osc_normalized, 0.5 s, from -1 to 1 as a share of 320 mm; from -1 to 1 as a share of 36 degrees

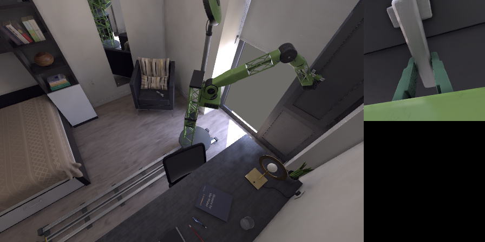R 1109 265 1420, 61 79 0, 0 0 100, 27. Base. Camera -3 -1381 2345, -10 62 -78, 98 21 4

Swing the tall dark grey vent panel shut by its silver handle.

[0.045, 0.061, 0.000, -0.001, 0.001, -0.100, 1.00, 0.001, 0.001, 0.000]
